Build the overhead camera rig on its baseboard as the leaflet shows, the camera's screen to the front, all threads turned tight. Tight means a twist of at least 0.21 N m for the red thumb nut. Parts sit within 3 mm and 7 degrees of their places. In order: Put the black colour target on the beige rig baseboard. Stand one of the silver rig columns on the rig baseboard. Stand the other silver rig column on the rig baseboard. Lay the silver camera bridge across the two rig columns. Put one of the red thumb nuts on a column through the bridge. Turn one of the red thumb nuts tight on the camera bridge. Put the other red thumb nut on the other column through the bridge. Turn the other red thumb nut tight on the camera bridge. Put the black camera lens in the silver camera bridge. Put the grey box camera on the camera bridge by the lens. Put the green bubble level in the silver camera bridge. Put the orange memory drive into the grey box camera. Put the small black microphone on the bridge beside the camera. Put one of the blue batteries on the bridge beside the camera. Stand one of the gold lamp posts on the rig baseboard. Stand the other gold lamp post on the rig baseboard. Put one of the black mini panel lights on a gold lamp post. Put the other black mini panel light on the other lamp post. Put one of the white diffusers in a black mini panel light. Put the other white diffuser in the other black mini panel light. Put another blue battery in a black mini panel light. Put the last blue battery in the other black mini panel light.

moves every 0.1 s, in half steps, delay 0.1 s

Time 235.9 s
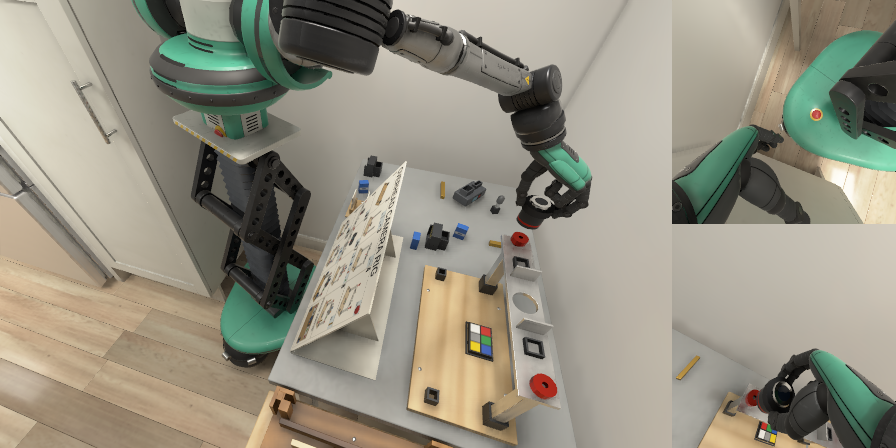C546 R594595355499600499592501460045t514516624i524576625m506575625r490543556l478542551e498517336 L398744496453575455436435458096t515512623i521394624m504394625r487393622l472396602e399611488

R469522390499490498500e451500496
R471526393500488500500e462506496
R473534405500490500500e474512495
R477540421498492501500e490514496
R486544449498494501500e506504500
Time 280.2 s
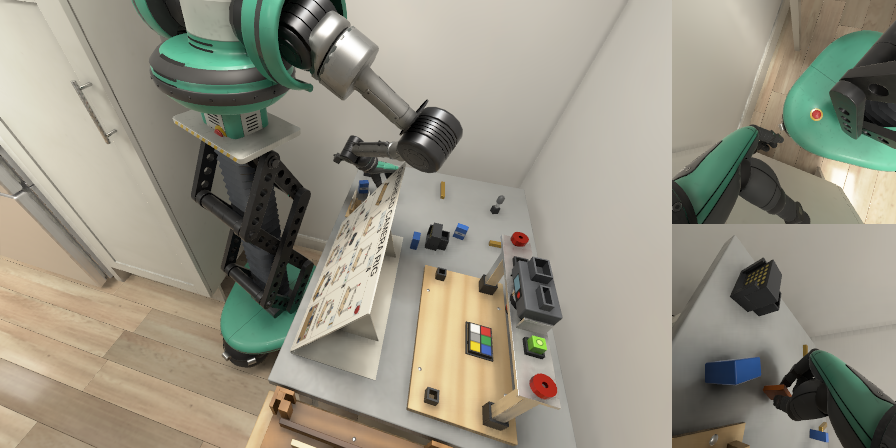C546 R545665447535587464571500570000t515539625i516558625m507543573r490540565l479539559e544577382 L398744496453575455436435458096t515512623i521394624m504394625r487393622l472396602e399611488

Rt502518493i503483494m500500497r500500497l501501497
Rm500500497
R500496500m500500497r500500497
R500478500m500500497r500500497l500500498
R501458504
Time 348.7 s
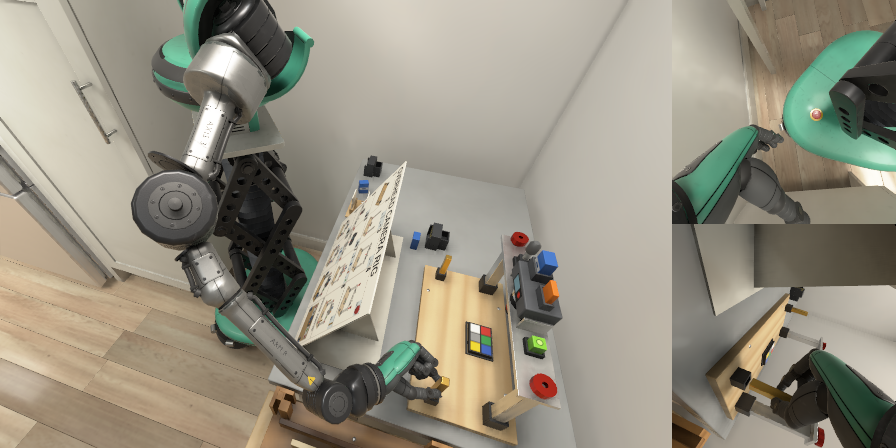C546 R546647297587542473529500596003t518533624i518557625m506545563r490543556l478542551e448573326 L429744510437575481424435492096t515512623i521394624m504394625r487393622l472396602e426611502

Rt501516495
hold
hold
R500500500
hold
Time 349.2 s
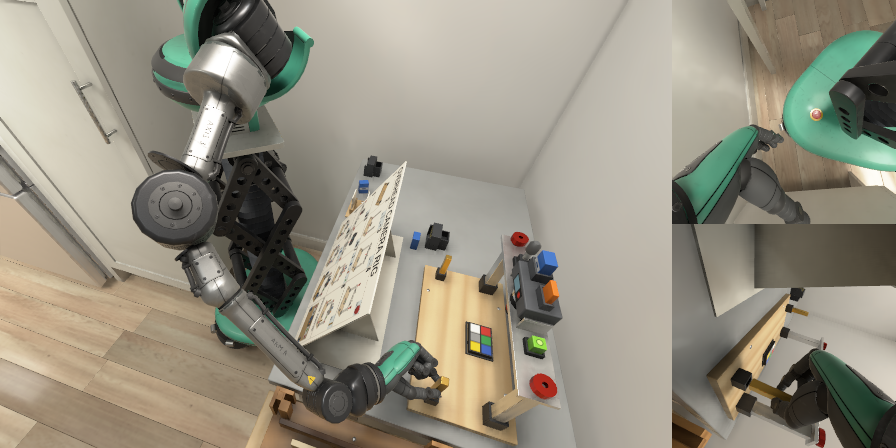C546 R546647297587542473530500595003t518533624i518557625m506545563r490543556l478542551e448573326 L429744510437575481424435492096t515512623i521394624m504394625r487393622l472396602e426611502

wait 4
R497500497
hold
hold
hold
R501500502499498496500
R500504504497496493500
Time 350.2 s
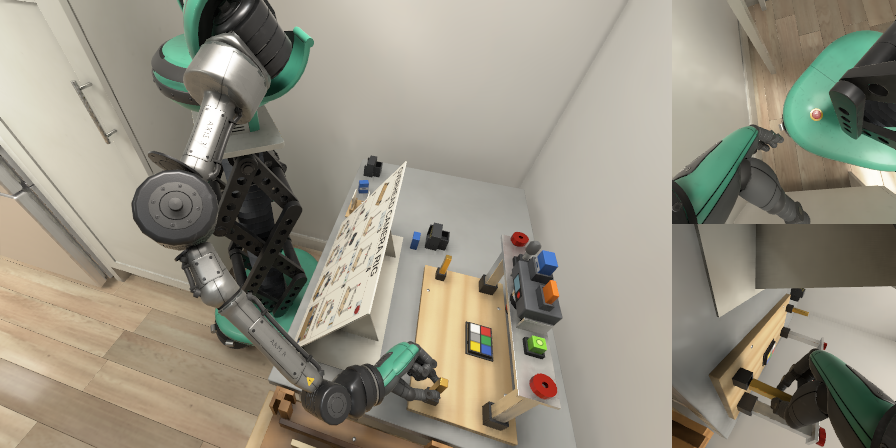C546 R545647296587542473530500596003t518533624i518557625m506545563r490543556l478542551e448573326 L429744510437575481424435492096t515512623i521394624m504394625r487393622l472396602e426611502

R501506504495496493500
R505506502
R507506502
R507506502
R503508501
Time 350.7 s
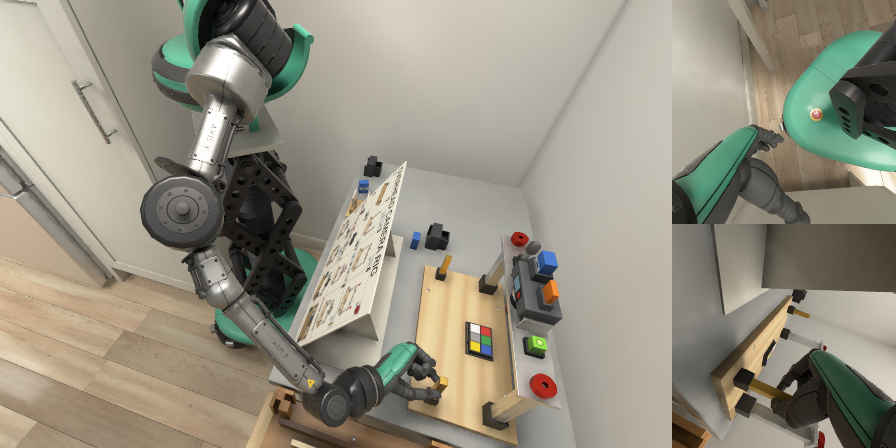C546 R546649297589538474528501596003t518533624i518557625m506545563r490543556l478542551e450576327 L429744510437575481424435492096t515512623i521394624m504394625r487393622l472396602e426611502

R500510500
R498508501
hold
hold
hold
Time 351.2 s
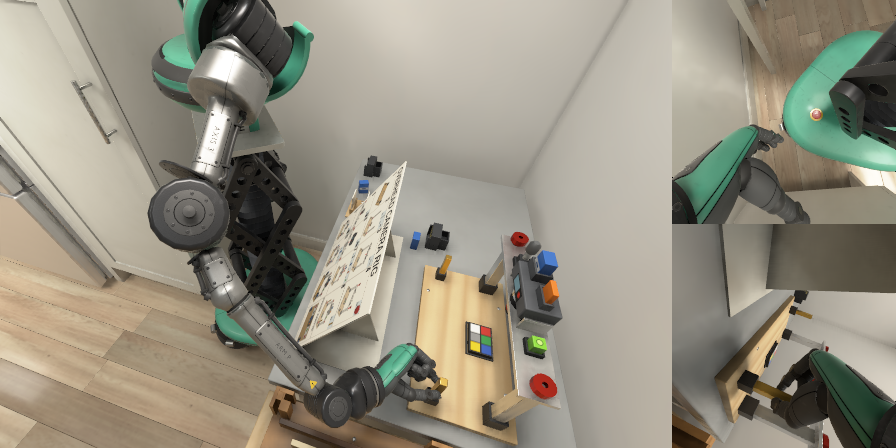C546 R546651297589538474528501596003t518533624i518557625m506545563r490543556l478542551e450577327 L429744510437575481424435492096t515512623i521394624m504394625r487393622l472396602e426611502

hold
R499512498e506520510
R500524500e513532516
R500522500e512526515
hold
Rt500516494
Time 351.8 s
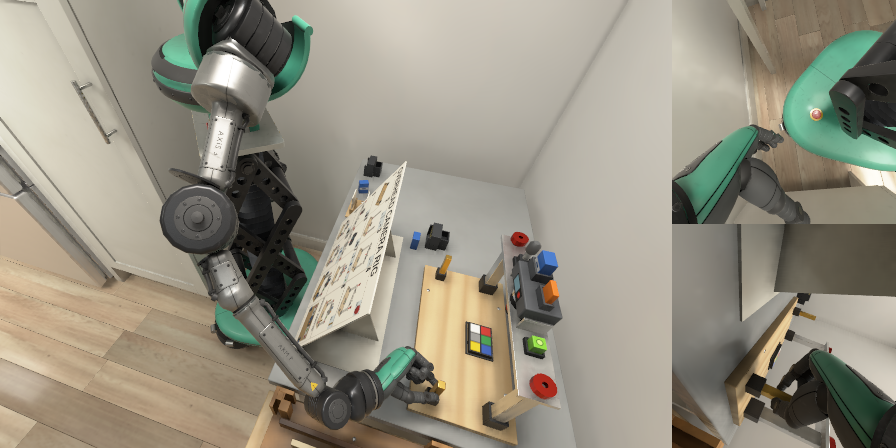C546 R547654297589538474528501596003t518533624i518557626m506545563r490543556l478542551e452581330 L429744510437575481424435492096t515512623i521394624m504394625r487393622l472396602e426611502

hold
hold
R500504500
R500508500
R498508501
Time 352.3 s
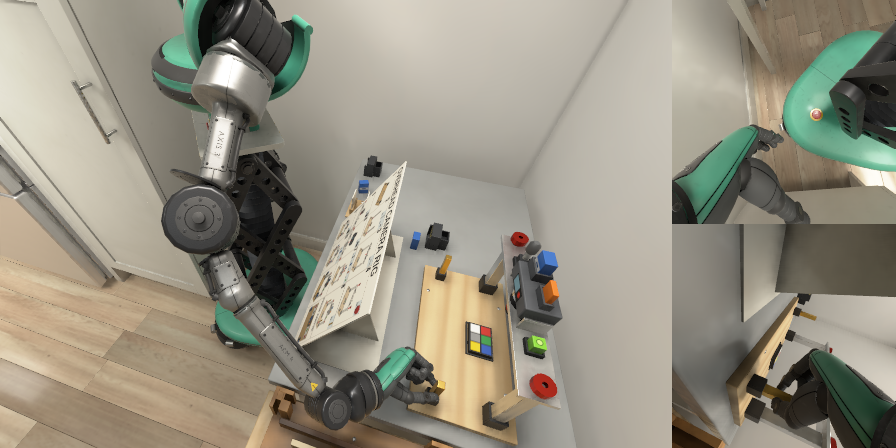C546 R547655297589538474528501596003t517533624i517557626m506545563r490543556l478542551e453582330 L429744510437575481424435492096t515512623i521394624m504394625r487393622l472396602e426611502

Rt501512496i501488495
R498500501t501504499i500496499
R499498498t501500500i500501500
Rt501499500
Rt500498500i500502500
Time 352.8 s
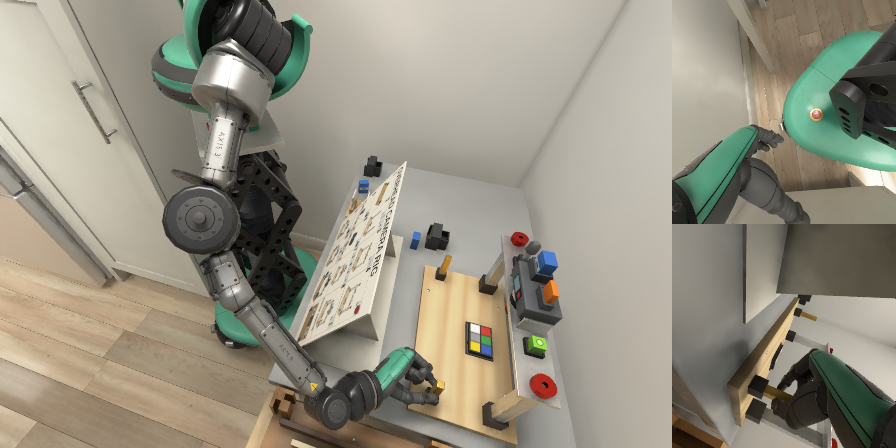C546 R546655297589538474528501596005t517532624i517559626m506545563r490543556l478542551e453581330 L429744510437575481424435492096t515512623i521394624m504394625r487393622l472396602e426611502

Rt500497500i500502500
Rt500494500i500507500m500500502r500499501l500499501
Rt499495500i499507499r500499502l500500503
R498498501t499498500m500499507r500498506l500499504
R485488506m500500506r500499504l501498506
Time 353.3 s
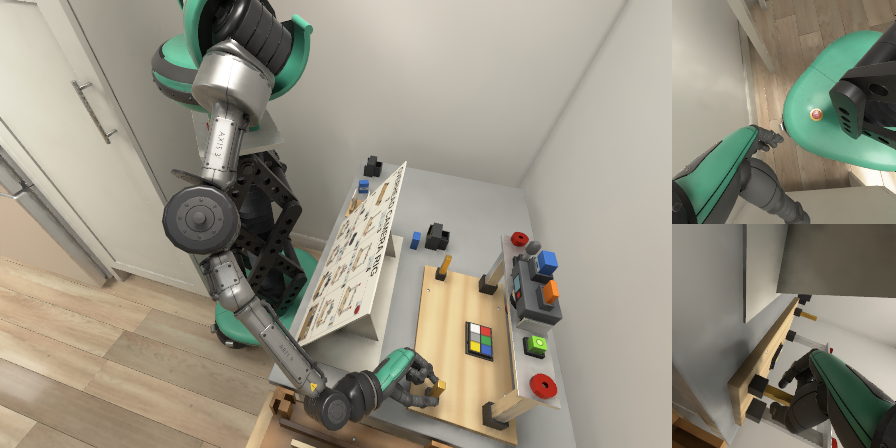C546 R546655297589538474528501596014t516526624i517565625m506545564r490542557l478542553e453581330 L429744510437575481424435492096t515512623i521394624m504394625r487393622l472396602e426611502

R471476509t499501500i499500500m500500506r500499507
R463468510r500499505l500499502
R465468509m500500502l500500502
R477480507m500500502r500500502
Rr500500501
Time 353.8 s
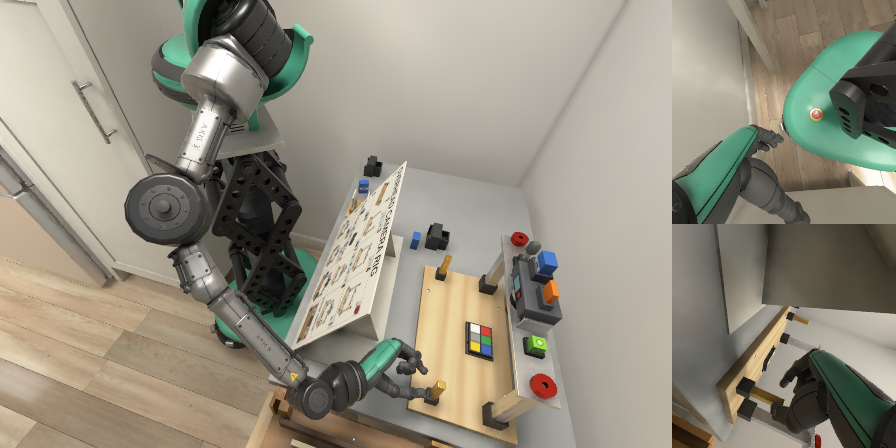C546 R539649299589538474528501596013t515527624i516566625m506545571r490540565l478540558e443577330 L429744510437575481424435492096t515512623i521394624m504394625r487393622l472396602e426611502

Rm500500502
Rl501499501
hold
Rm500499501
Rt500499501i500502501m500499502
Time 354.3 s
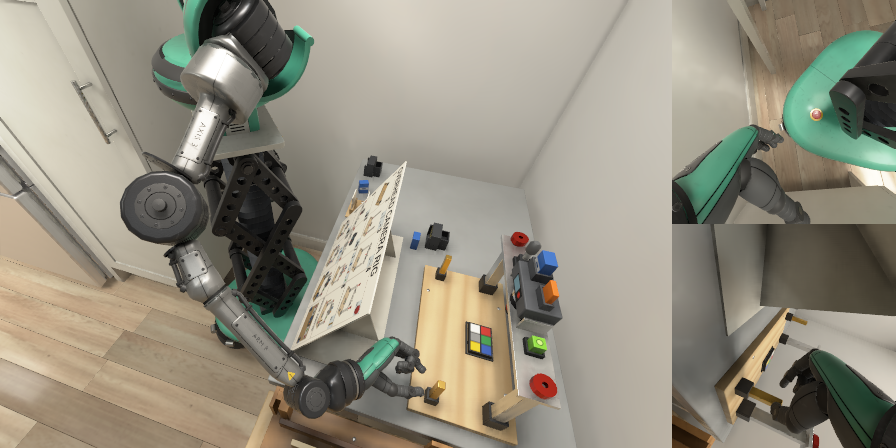C546 R539649299589538474528501596013t515527624i516566625m506544573r490540566l479539560e442576330 L429744510437575481424435492096t515512623i521394624m504394625r487393622l472396602e426611502

Rt499491502i500512502m499500512
Rt499477502i501524502m498513533
Rt500467499i504532499m497541547
Rt501469497i507525498m499554539
Ri506517497m502549519
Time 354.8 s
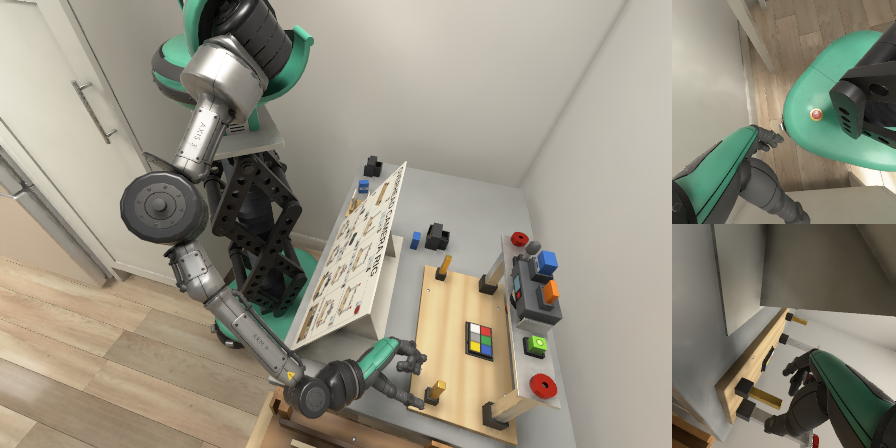C546 R539649299589538474528501596063t515502626i518594627m504565616r490540566l479539560e442576330 L429744510437575481424435492096t515512623i521394624m504394625r487393622l472396602e426611502

Rt500491498i505507498m503529503
Ri502503499m502513499
hold
hold
hold
hold
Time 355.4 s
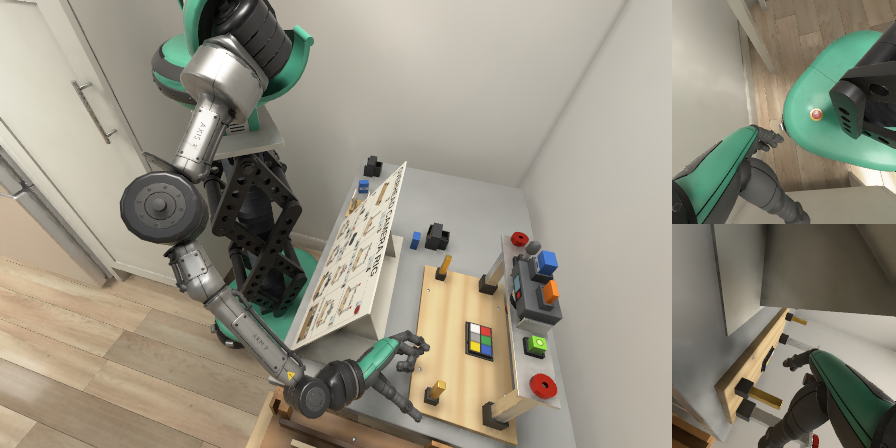C546 R539649299589538474528501596096t515488623i523604625m506606625r490540566l479539560e442576330 L429744510437575481424435492096t515512623i521394624m504394625r487393622l472396602e426611502

R501480502500498500500
R503458503498496501500t500507501i500497500m500497500
R510434509494488500500t500509501i500492500m500491500e486444475
R517422515490480502500t500508501i500491500m500489500
R524430523484472504500t500506500i500496499m500494500
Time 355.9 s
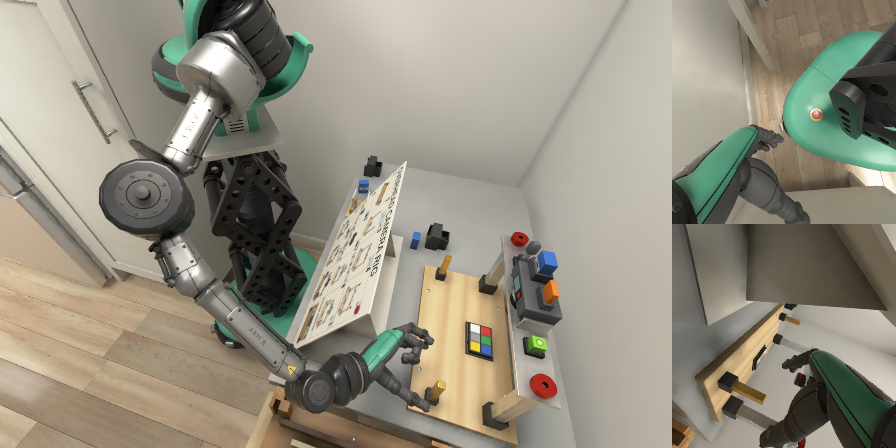C546 R540637301590538479520505598087t515496624i523596626m506599625r490540566l479539560e439566326 L429744510437575481424435492096t515512623i521394624m504394625r487393622l472396602e426611502

R530448527481466505500i500498499m500496500
R534466527481464505500t500507501i500499501m500497501l500500499
R534476527481464505500t500501500i500499500m500498500l500501500
R532480528481464505500
R532478528481464505500
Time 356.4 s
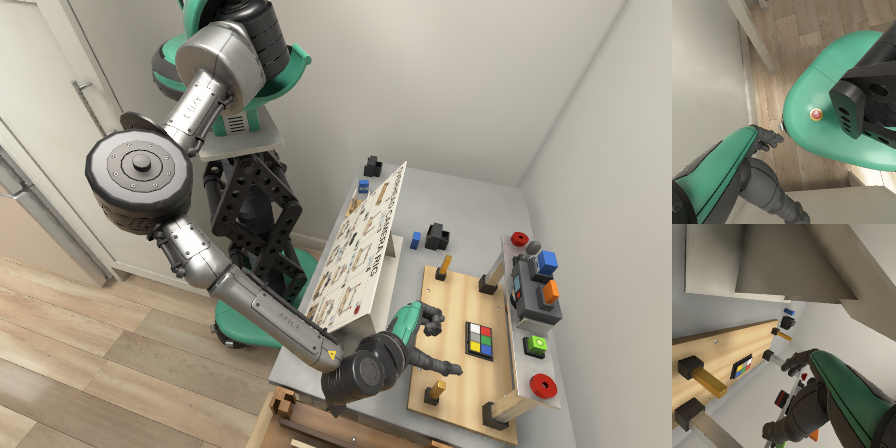C546 R548629308591540499492521598078t515501625i523594626m506594625r490540566l479539559e446557320 L429744510437575481424435492096t515512623i521394624m504394625r487393622l472396602e426611502

R532480528479464506500
R532480528479464506500t500499500l500499500
R531484529479464506500
R531484529481466507500
R530488531481466507500
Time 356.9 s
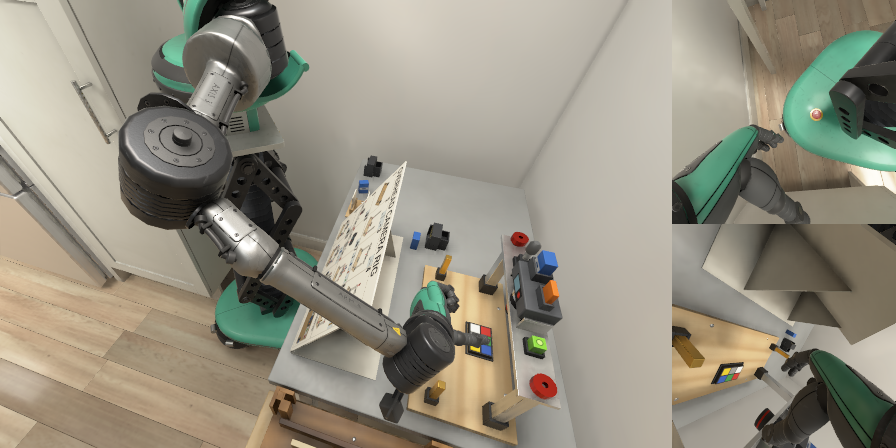C546 R555624316586547519461536585080t515499624i523594625m506594625r490540566l478539560e458549316 L429744510437575481424435492096t515512623i521394624m504394625r487393622l472396602e426611502

R526490533480464508500
R524492534480464508500
R522494534480466508500e546490501
R520498535480466510500
R521498537480466510500
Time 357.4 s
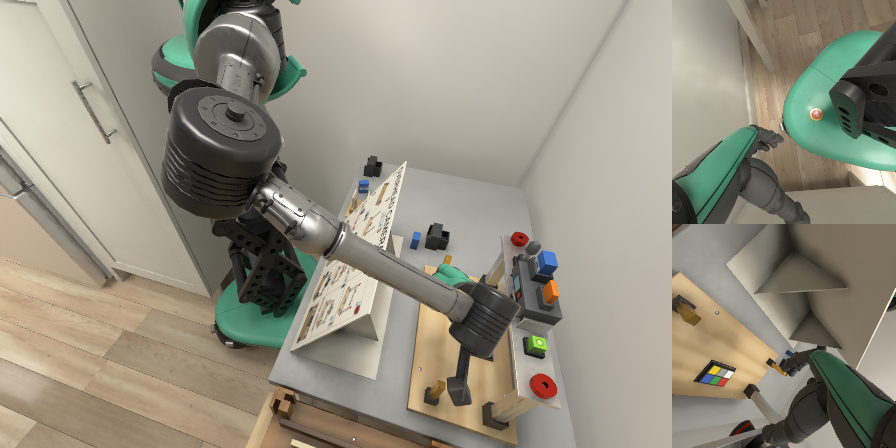C546 R561623326572558537433546558080t515499624i523594625m506594625r490540566l478539560e473543315 L429744510437575481424435492096t515512623i521394624m504394625r487393622l472396602e426611502

R519502538480466510500
R519502538480464510500
R519502538480464510500
R520500539480466510500
R518502540480466508500
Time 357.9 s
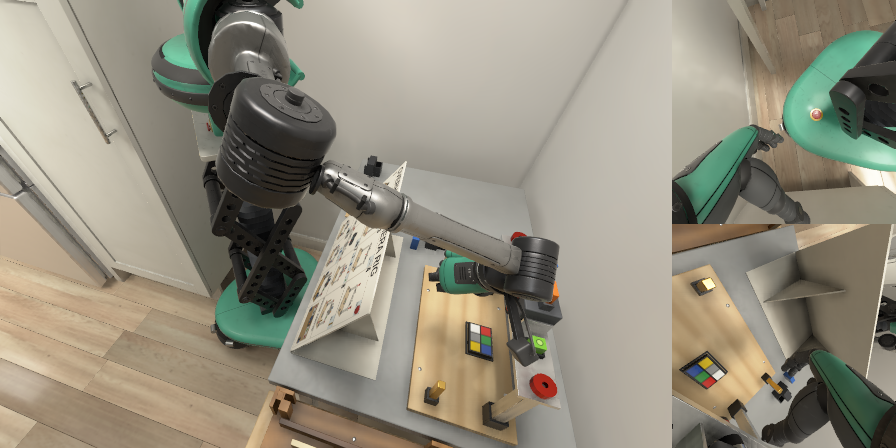C546 R566624336554571545416547526080t515499624i523594625m506594625r490540566l478539560e487541318 L429744510437575481424435492096t515512623i521394624m504394625r487393622l472396602e426611502

R517504543480466508500
R517504543480466508500
R518504545480466508500
R516506545478466509500
R516508547478466509500
